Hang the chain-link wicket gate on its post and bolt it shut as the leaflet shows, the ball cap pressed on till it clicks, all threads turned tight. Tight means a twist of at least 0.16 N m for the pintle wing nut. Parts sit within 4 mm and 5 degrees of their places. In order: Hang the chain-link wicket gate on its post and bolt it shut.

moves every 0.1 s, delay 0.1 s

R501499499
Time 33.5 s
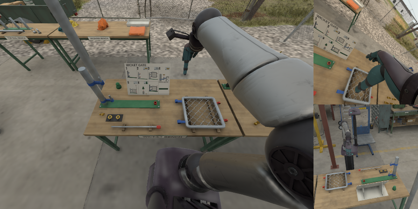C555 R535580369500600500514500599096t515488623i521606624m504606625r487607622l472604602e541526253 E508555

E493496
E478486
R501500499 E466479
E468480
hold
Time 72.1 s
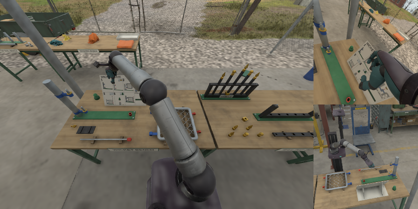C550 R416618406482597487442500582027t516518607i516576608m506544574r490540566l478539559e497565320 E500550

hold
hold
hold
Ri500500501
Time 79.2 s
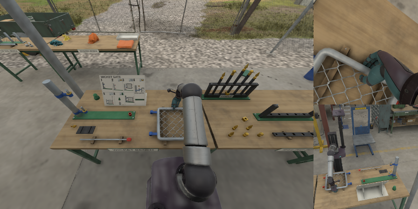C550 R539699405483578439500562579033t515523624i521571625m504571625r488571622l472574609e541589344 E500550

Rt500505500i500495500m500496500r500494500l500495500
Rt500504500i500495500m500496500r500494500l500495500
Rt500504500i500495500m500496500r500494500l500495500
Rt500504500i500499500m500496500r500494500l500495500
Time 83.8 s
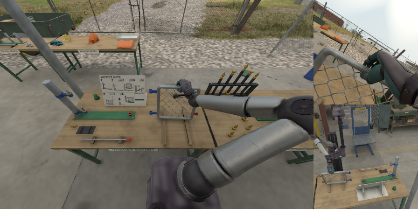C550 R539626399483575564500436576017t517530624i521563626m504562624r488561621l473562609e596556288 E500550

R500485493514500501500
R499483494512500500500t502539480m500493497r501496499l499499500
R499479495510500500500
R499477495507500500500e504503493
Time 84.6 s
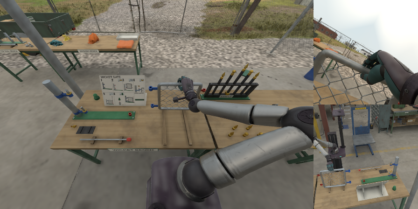C550 R539615398483561578501421562018t515528624i522561625m504561624r488560622l472562609e600559283 E500550

R500469498t504542480m501495498l500498500e487482484
R500471498e488484485
R500474497e489487487
R500478497e490489489
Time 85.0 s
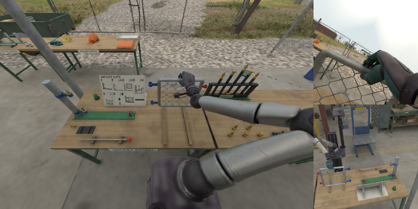C550 R539607398483561578501421562018t515528624i522561625m505561624r488560622l472561609e597555280 E500550

R500482498e492491491
R500486498e493493494
R501490498e495496496
Re497497499
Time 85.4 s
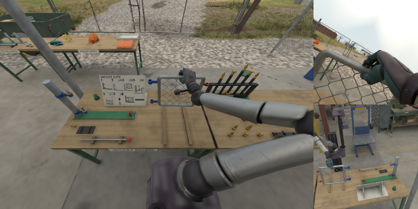C550 R539602398483561578501421562018t515528624i522561625m505561624r488560622l472561609e595552276 E500550

Re498499500
Re499500500
Re498499501
Rt505542480l501498499e498499501
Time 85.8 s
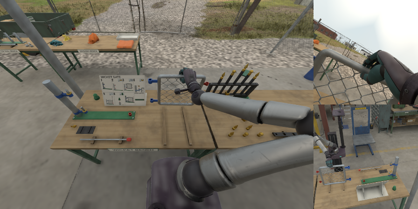C550 R539601398483561578501421562018t515528624i522561625m505561624r488560622l472561609e595552276 E500550

Re498499501
Re498499501
Re498499501 B500501500
Re498499501 B500504500
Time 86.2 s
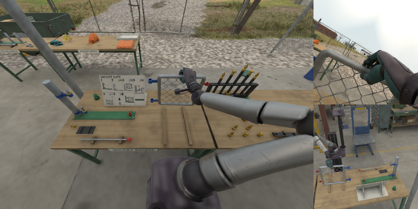C550 R539601398483561578501421562018t515528624i522561625m505561624r488560621l473561609e594552276 E500550

Re498499501 B499511500
Re498499501 B498520500
Re498499501 B496529500
Re498499501 B496537499
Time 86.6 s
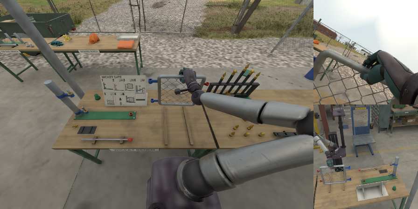C550 R539601398483561578501421562018t515528625i522561625m505561624r488560621l473561609e592552276 E500550

Re499500500 B495544499
Rt505542479m500496499e499500501 B494551499
Re499500501 B493556500
Re498499501 B493561500
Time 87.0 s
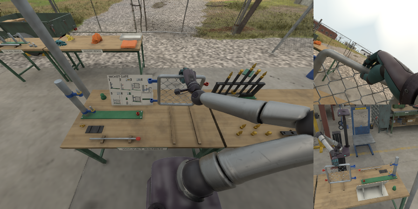C550 R539601398483561578501421562018t516528624i522561625m505561624r488560621l473561609e591552275 E500550

Re498499501 B493566500
Re498499501 B493570499
Re498499501 B492572499
Re498499501 B492573499
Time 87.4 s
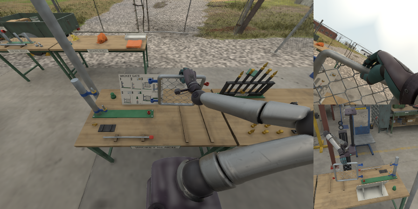C550 R539601398483561578501421562018t516528624i522561625m505561624r488560621l473561609e591552275 E500550

Re498499501 B491574499
Re498499501 B492574499
Re498499501 B492573499
Re498499501 B492570500
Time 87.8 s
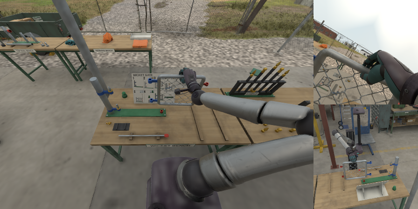C550 R539601398483561578501421562018t516528624i522561625m505561624r488560621l473561609e591552276 E500550

Re498499501 B492567500
Re498499501 B493562499
Re498499501 B494557499
Re498499501 B494551499
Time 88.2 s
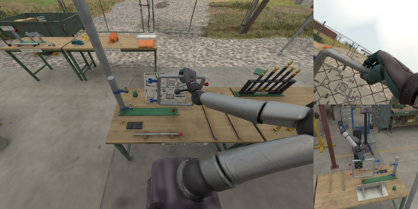C550 R539601398483561578501421562018t516528624i522561625m505561624r488560621l473561609e592552276 E500550

Re498499501 B495545500
Re498499499 B496538500
B497530500
B497522500
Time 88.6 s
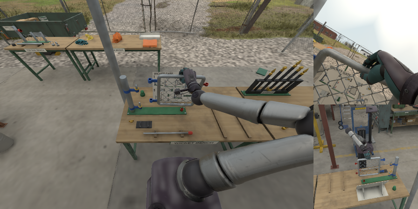C550 R539601398483561578501421562018t516528624i522561625m505561624r488560621l473561609e594551276 E500550

B498513500
hold
hold
B500500500
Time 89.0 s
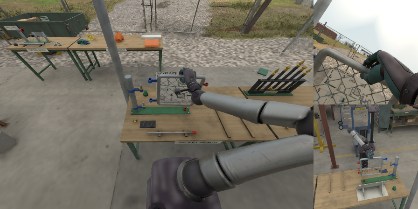C550 R539601398483561578501421562018t516528624i522561625m505561624r488560621l473561609e595551276 E500550

hold
R498496497
hold
R498497498
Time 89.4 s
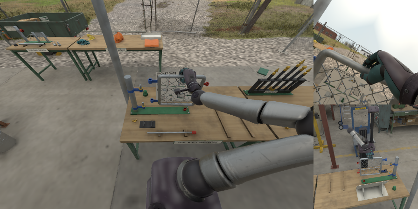C550 R539601398483561578501421562018t516528624i522561625m505561624r488560621l473561609e594551276 E500550

R497497499
R496497499
R495497499
R493497499500499500500
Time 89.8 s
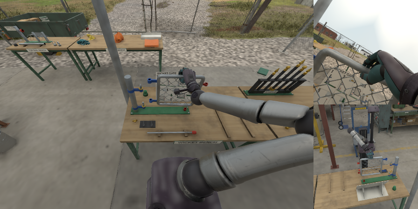C550 R538601398483561578501421562018t516528624i522561625m505561624r488560621l473561609e594551277 E500550

R491498500
R489498501
R487499501500499500500
R486499502
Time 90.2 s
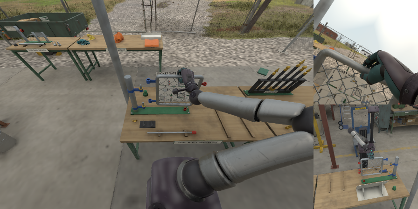C550 R535602399483561577500421562018t516528624i522561625m505561624r488560621l473561609e592551279 E500550

R485498502501499500500
R485498502501499500500
R485499501501498500500
R486499501
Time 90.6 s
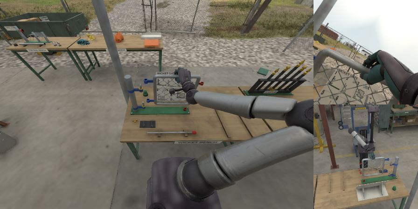C550 R531602400482561577499421562018t516528624i522561625m505561624r488560621l473561609e591550283 E500550

R486499502500498500500
R486498502
R486499502
R487499501
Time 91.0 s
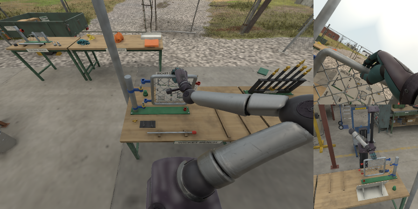C550 R526603401480561577498421562018t516528624i522561625m505561624r488560621l473561609e589551287 E500550

R489499500500499500500
R490499500i498480491r500498500
R492499499
R493499499
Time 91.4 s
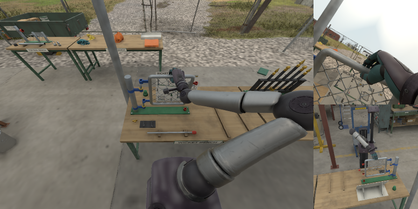C550 R522604402480561577497421562018t516528624i523561625m505561625r488560622l473561609e588551290 E500550

R495499499r500496499
R497498498
R498497498e502505504
Re503504504
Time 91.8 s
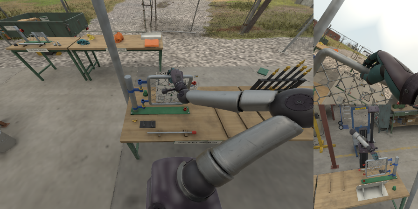C550 R520605402480561577497421562018t516528624i523561625m505561625r488560622l473561609e587551291 E500550

R499497498
hold
hold
hold
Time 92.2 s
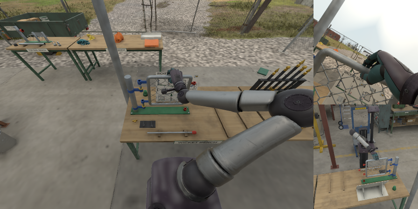C550 R520605402480561577497421562018t516528624i523561625m505561625r487560622l473561609e588552292 E500550

hold
hold
hold
R501496498
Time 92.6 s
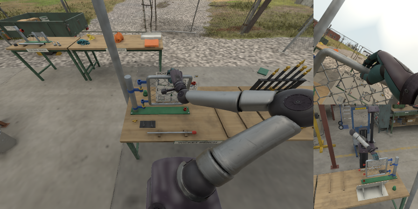C550 R520605403480561577497421562018t516528624i523561625m505561625r487560622l473561609e588552292 E500550

hold
R501496499
R501496500
R501497500
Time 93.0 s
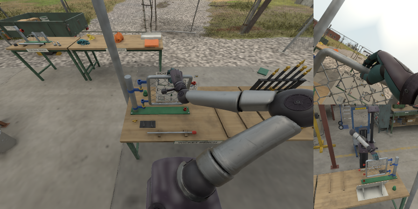C550 R520605403480561577497421562018t516528624i523561625m505561625r487560622l473561609e588552292 E500550

R501497500
R501498500
R501498500
R501498500
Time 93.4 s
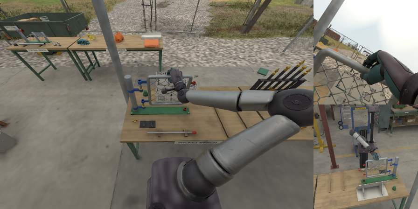C550 R520606404480561577497422562018t516528624i523561625m505561625r487560622l473561609e589553293 E500550

R501498500t505543478i497480491r501495498
R501499499
R500500498
R500500498i499481492l501499500
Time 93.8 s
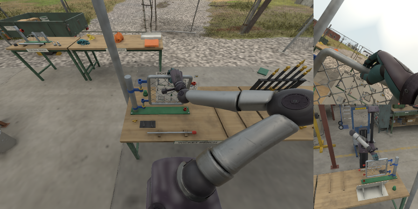C550 R521606404480561577497421562018t516528624i520561625m505561625r488559622l473560609e589553294 E500550

hold
R500499498
hold
hold
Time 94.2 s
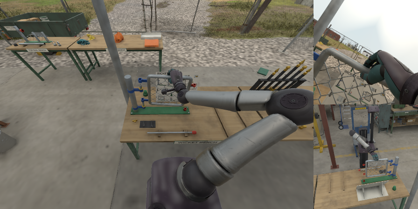C550 R520607404480561577497421562017t516529624i519562625m505561625r488559622l473560609e589554294 E500550

R500498497
hold
hold
Rt504542478i501481492r500497499l499499500
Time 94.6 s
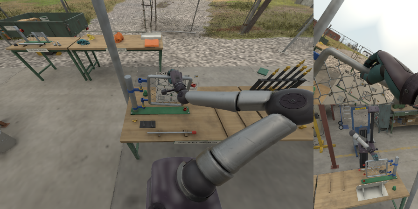C550 R520608404480561577497421562017t516529624i519562625m505561625r488559622l473560609e589554294 E500550

hold
hold
hold
R501495498
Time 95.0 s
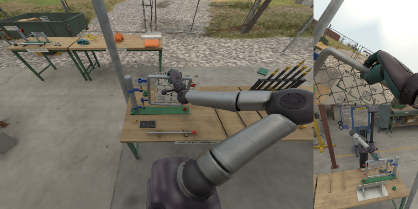C550 R520608404480561577497421562017t516529624i521562625m505561625r488559622l472560609e589554294 E500550

R501494498
R501492498
R500490498
R500489498t503542479i499480492l501499500
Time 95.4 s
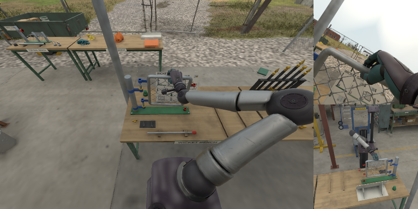C550 R520607404480561577497422562017t516529624i521562625m505561625r488559622l473560609e589553294 E500550

R500488498
R500488498
R501488497
R501489497
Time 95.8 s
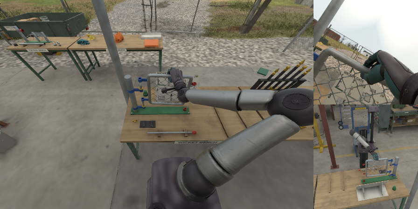C550 R520604404480561577497421562017t515529624i519562625m505561625r488559622l473560609e588552292 E500550

R501490497
R501491498
R500492498
hold
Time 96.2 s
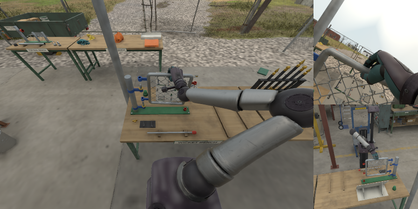C550 R520602404480561577497421562017t515529624i519562625m505561625r488559622l473560609e587550291 E500550

hold
hold
hold
R501496498
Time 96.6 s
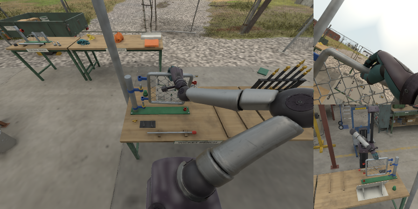C550 R520602404480561577497421562017t515529624i519562625m505561625r488559622l473560609e587550291 E500550

hold
hold
Ri501481493l501498499
hold
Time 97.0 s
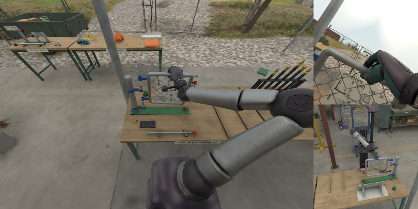C550 R520602404480561577497421562017t515529624i520562625m505561625r488559622l473560609e587550291 E500550

hold
hold
hold
hold
R500497497
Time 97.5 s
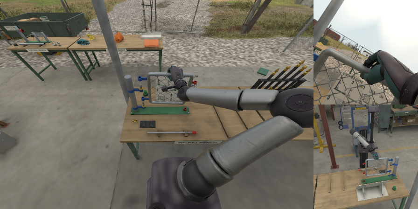C550 R520602404480561577497421562018t515529624i520562625m505561625r488559622l473560609e587550291 E500550

hold
R500497496
R501498496
R501498496
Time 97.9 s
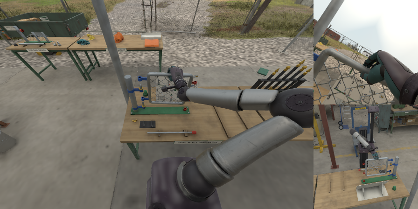C550 R520602404480561577497421562017t515529624i520562625m505561625r488559622l473560609e587550291 E500550

R501499496
R501499496
R501500495
R501500494
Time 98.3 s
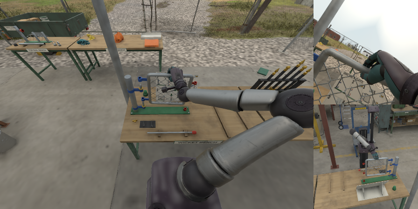C550 R520603403480561577497421562018t515529624i520562625m505561625r488559622l473560609e587551291 E500550

R501500494
R501500494l499499500
R501500495
R501500495
